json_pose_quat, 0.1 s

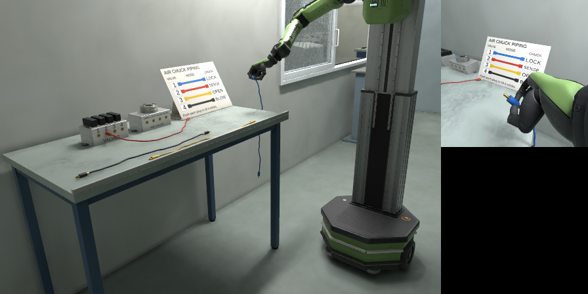R 370 -545 1039, 47 -1 -88, 12 -99 8, 2, tips 18 35 106, 18 59 107, 6 45 63, -11 43 55. Base. Camera 1927 708 1343, -67 -67 -32, -69 72 -4
{"arm": {"position": [0.370, -0.545, 1.039], "rotation": [0.023, 0.967, 0.070, 0.244], "gripper": 0.002, "thumb": [0.018, 0.035, 0.106], "index": [0.018, 0.059, 0.107], "middle": [0.006, 0.045, 0.063], "ring": [-0.011, 0.043, 0.055]}, "base": [0.000, 0.000, 0.000]}

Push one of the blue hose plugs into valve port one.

{"arm": {"rotation": [0.022, 0.967, 0.070, 0.243], "gripper": 0.000, "thumb": [0.020, 0.047, 0.100], "index": [0.020, 0.047, 0.101], "ring": [-0.010, 0.043, 0.056]}}
